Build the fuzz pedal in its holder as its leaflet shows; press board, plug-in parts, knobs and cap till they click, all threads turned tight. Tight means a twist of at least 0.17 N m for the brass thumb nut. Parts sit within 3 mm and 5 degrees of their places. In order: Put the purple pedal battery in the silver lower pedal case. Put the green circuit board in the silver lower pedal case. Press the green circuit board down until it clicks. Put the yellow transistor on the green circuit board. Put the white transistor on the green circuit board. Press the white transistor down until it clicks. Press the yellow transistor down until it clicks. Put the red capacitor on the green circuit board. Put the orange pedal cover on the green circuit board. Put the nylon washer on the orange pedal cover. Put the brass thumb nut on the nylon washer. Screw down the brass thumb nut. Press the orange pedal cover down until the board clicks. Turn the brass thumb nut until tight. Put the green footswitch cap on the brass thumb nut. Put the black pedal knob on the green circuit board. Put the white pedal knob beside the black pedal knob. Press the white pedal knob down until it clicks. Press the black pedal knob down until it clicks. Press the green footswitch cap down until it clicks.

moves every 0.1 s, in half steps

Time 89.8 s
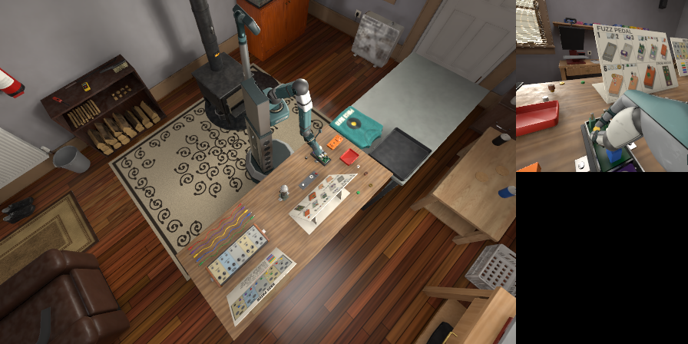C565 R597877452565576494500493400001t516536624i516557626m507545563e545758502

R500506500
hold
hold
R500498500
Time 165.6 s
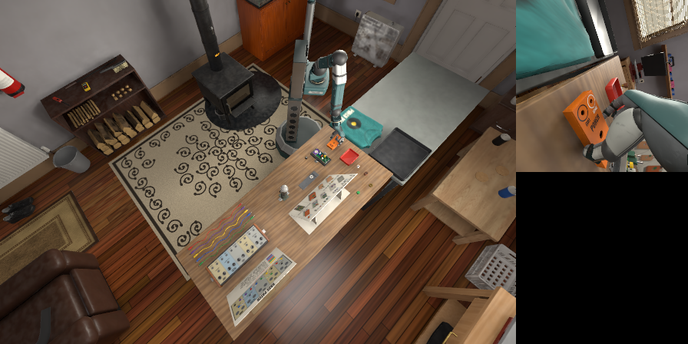C565 R623885484467588467570500428035t515512624i515581626m506544568e610758556

R498500496513520485500
R498500496514526481500
R498500498514526481500m500501498
R498500496512526481500
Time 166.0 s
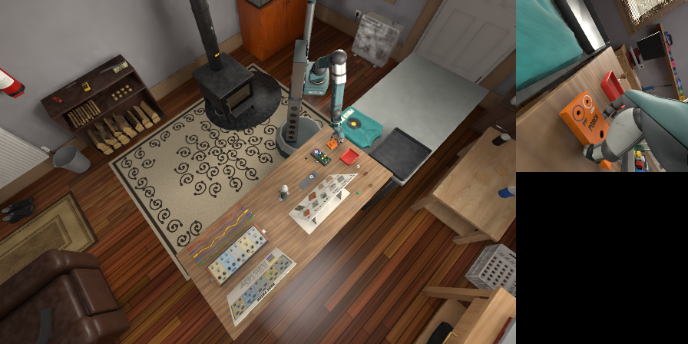C565 R623884484474595482556500417035t515512624i515581626m506544566e609757556

R498500496512528481500
R496502496510528481500
R496502496508528481500
R496502498506528481500
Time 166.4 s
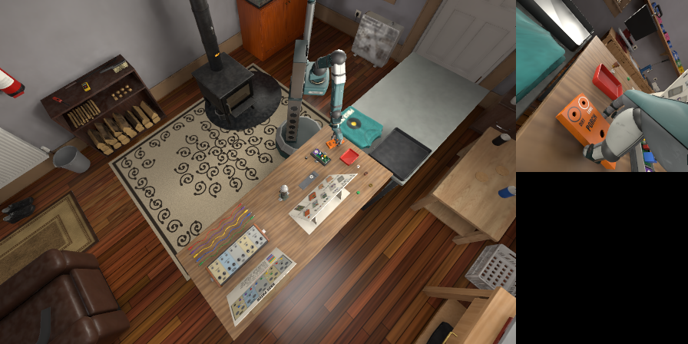C565 R622884483485599494538500407036t515512624i515581626m506545564e608757556

R496502498506530479500
R496502500506530479500
R496502500504528480500
R496502500502528480500
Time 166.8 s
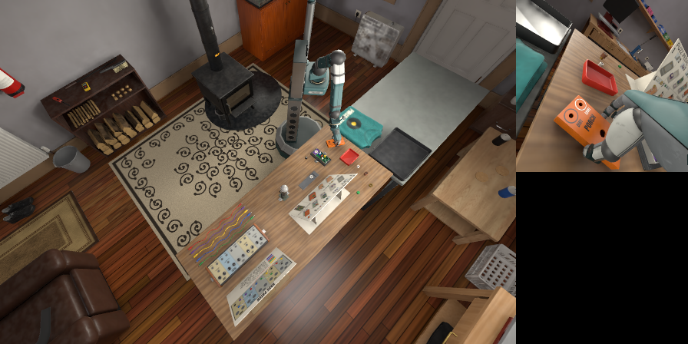C565 R622884484500600500516500401036t515512624i515581626m506545564e607757556

R496502498502530480500
R496502500500528480500
R494504501500528480500
R494502501498528480500
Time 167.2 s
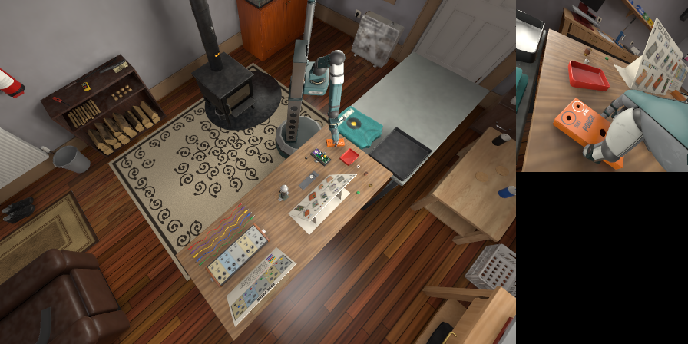C565 R622884484515599499495500400036t515512624i515581626m506545564e606757555

R496504502496528478500
R496504502496528478500
R494504503496528478500
R494504503494526476500
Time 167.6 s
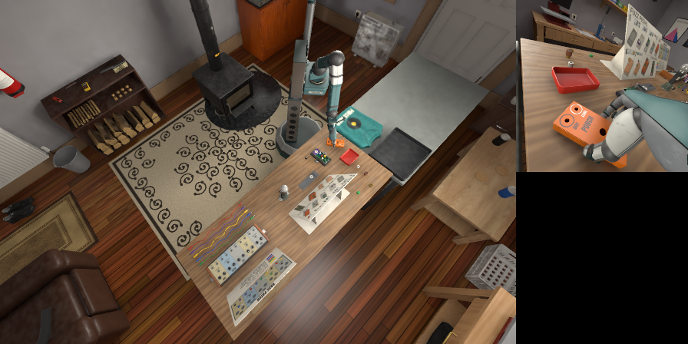C565 R622884484530595492474500404036t515512624i515581626m506545564e605758555

R496504504492526477500
R496504502490524477500
R496504502488524477500
R496504504488522475500
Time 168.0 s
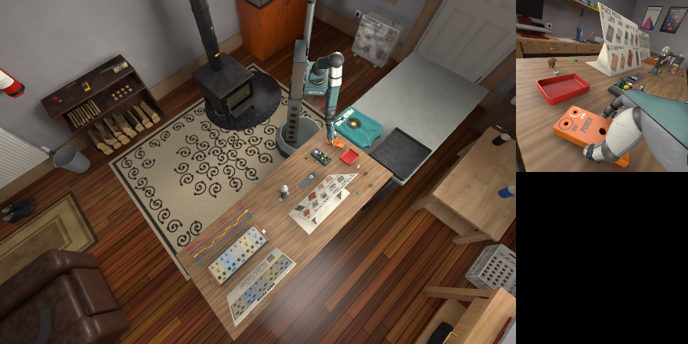C565 R621884484544587478456500410036t515512624i515581626m506545564e605759553

R497506506486522475500
R496506504484520475500
R498506504486518477500
R498504502491510485500
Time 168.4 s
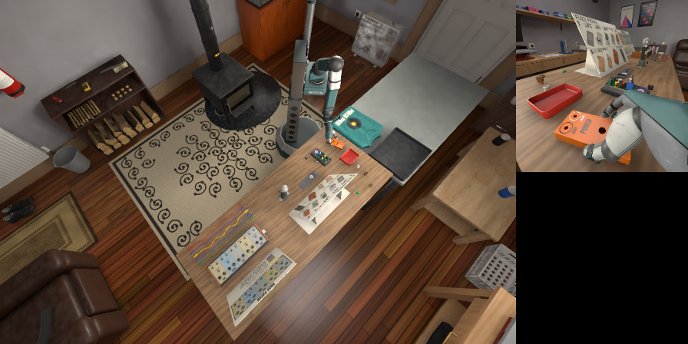C565 R621885484554575462443500418036t515512624i515581626m506545564e605763549

hold
Rt500507499
R500502500
R500502500500500498500
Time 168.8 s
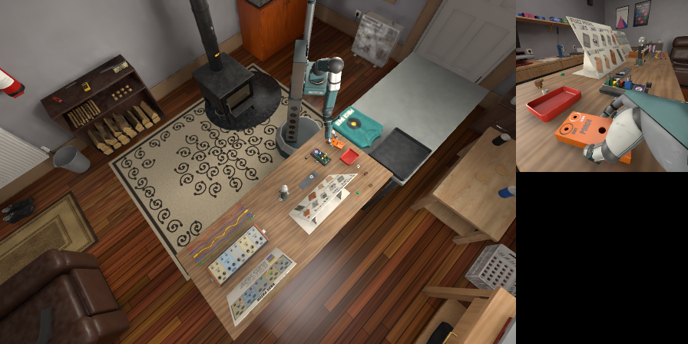C565 R621885484556573460442500419036t515512624i515581626m506545564e605764548

R500504500493504493500
R500504502489508489500
R500504502493506491500
hold
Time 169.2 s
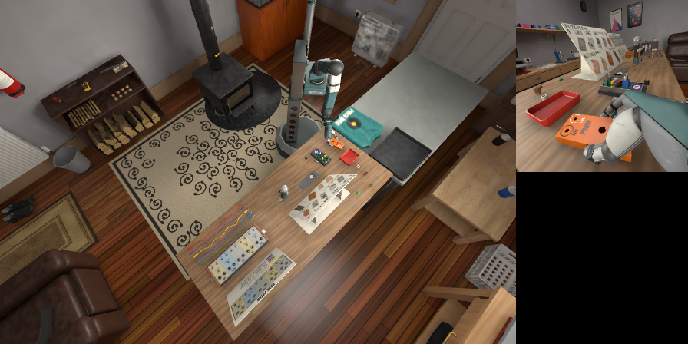C565 R621885484558567454438500421036t514512624i515581626m506545564e605766546

hold
R500504500496502496500
R498504502493506491500
R498504502495504492500
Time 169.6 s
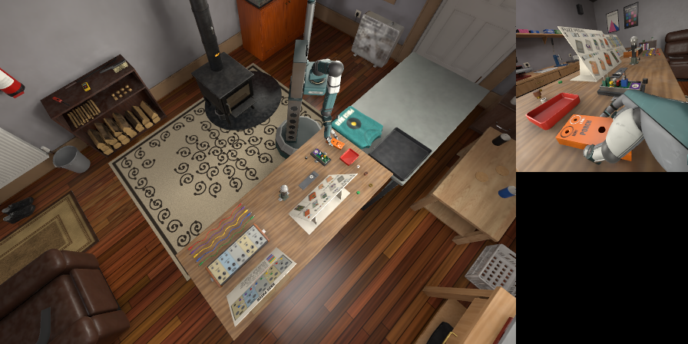C565 R621885484560563451437500423036t514512624i515581626m506545564e605768545

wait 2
Rt501509500i501491499
Rt501514499i501486498
Rt501517498i501483497
Rm500500499
Ri502483498
Rt502517498
R502500500
R502494500
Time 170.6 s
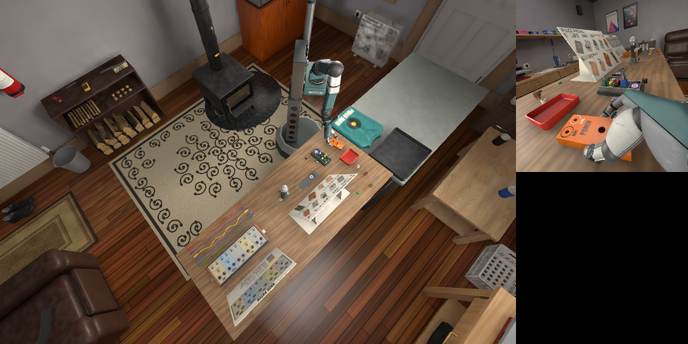C565 R621885484560563451437500423035t514512624i516580626m506545564e605768545

R500484498
R491464493498502500500
R483444485498504500500
R476424480500506500500
